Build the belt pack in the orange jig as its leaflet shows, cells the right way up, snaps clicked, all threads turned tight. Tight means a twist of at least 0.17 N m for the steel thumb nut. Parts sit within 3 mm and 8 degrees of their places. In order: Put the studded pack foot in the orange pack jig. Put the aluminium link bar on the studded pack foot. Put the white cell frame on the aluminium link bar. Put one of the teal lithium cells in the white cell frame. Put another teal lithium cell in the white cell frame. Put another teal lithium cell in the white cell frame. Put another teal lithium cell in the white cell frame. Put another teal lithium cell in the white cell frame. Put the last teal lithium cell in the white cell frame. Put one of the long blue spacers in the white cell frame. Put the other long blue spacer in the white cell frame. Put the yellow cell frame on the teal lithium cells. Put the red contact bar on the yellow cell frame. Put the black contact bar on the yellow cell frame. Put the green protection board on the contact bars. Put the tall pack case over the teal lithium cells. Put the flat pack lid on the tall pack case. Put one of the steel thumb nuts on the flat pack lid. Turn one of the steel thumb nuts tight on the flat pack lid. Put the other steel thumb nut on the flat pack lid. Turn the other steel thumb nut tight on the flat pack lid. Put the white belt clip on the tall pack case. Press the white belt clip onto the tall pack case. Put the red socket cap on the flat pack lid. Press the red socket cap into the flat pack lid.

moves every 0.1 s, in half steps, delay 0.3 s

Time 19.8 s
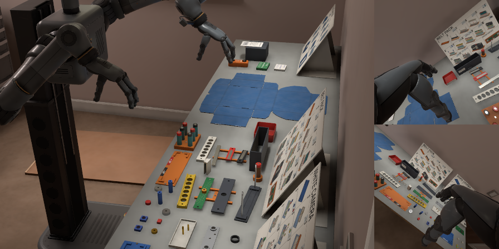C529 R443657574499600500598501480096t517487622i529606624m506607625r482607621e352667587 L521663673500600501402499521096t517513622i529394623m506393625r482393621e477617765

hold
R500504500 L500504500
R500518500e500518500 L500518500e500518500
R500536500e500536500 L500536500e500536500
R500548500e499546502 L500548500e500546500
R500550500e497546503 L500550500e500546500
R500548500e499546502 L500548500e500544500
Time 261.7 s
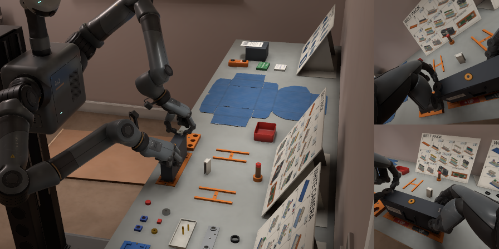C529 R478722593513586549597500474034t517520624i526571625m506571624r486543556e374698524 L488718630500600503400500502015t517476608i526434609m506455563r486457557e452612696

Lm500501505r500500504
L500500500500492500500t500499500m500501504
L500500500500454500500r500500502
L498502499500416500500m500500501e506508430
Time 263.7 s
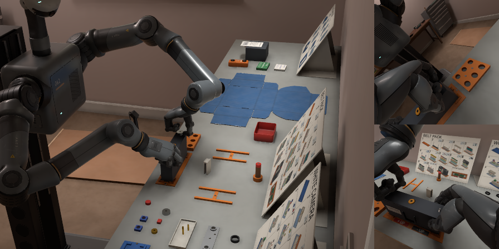C529 R478722592513586549597500474034t517520624i526571625m506571624r486543556e374698524 L487718628501600501590500457018t517478608i526430609m506456575r487460567e463637679

L504500501498392499500
L503500503498392499500
Rt505533489 L503498503497392500500e470464584
L502498501497400500500
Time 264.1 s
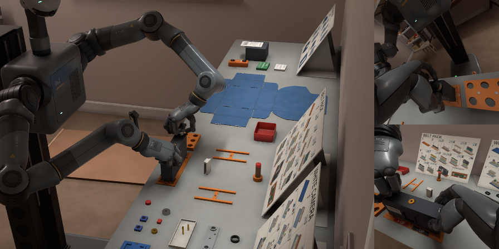C529 R478722592513586549597500474034t517520624i526571625m506571624r486543556e374697524 L488718628500600501594500534018t517478608i526430609m506456575r487460567e464636695

L498498499497438497500
L497496497
hold
hold
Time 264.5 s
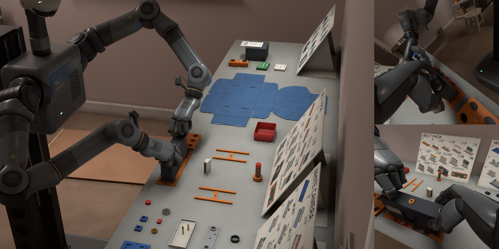C529 R478722593513586549597500474034t517521623i526571625m506571624r486543556e374698524 L489718628499600501543500590018t517478608i526430609m506456575r487460567e459630712

hold
hold
hold
L498504499t500495500i500505500
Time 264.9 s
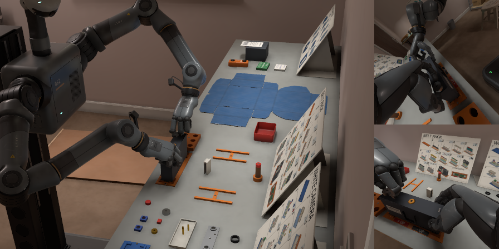C529 R478722592513586549597500474034t517521624i526571625m506571624r486543556e374698524 L489717628500600500534500594018t517478608i526430609m506456575r487460567e458628714

L498506499499500502500
L500506497i500505500
Lt500502500i500505500
Lt500503500i500505500
Lt500501499i500501499
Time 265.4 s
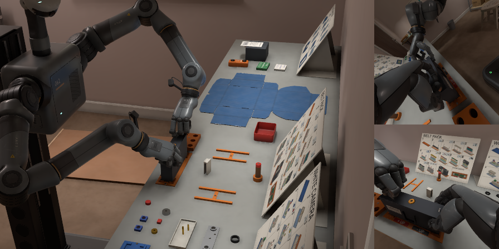C529 R478722592513586549597500474034t517521623i526571625m506571624r486543556e374698524 L488718628500600499534501594012t517474608i526434609m506456575r487460567e458629714

L500502500502500501500t500497499i500502498m500500498r500500498
L502502501502508501500t500496499i500502498m500500497r500500497
L498500499500546500500t500498500m500500497
L497500497500586500500t500498500i500504499m500500497r500500497
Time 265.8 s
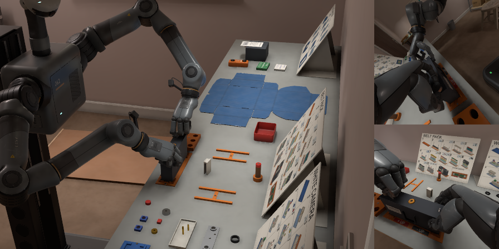C529 R478722592513586549597500474034t517521624i526571625m506571624r486543556e374698524 L488718627500600499534501594013t517476607i525437609m506456575r487460567e458629714

L498502496500604500500t500497499m500500497r500500497
L497502497500608500500t500496499i499504499m500500497
L496502499501610498500i499505498m500500497r500500497e515522406
L496502499501610498500t500496499m500500497
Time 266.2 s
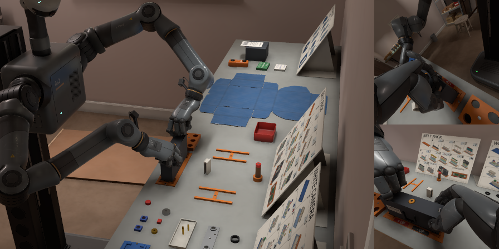C529 R478722593513586549597500474034t517521624i526571625m506571624r486543556e374698524 L488718627500600499569501572010t517473607i525438608m506456571r487459563e461633708

L496502499501610498500t500495498i499507497m500500497r500500497
L496502499501610498500t500494497m500500497
L496502499501610498500r500499498e486490429
L494502501501608498500t500495498m500499498
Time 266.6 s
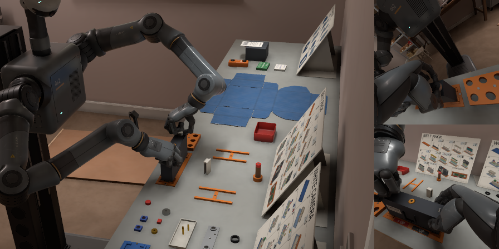C529 R478722593513586549597500474034t518521624i526571625m506571624r486543556e374698524 L487718627500600499600500500009t518472608i525438608m506456567r487459560e465638690

Rt503532490i499483495 L496502502501608498500r500499499
L499502502501610498500
L499500502501612498500r500499499e478454479
L499500502501610498500
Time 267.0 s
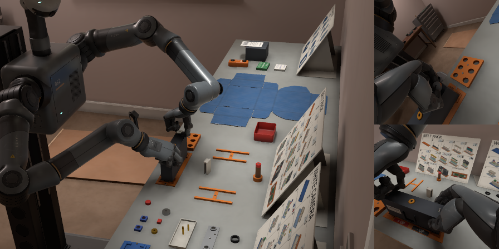C529 R478722593513586549597500474034t518521624i526571625m506571624r486543556e374698524 L486718628499600499570499429009t518472607i525438608m506456564r487459557e463637676

L499500502501610498500
L502500501500610497500
L502502501500610497500e480448530
L502500501501610498500
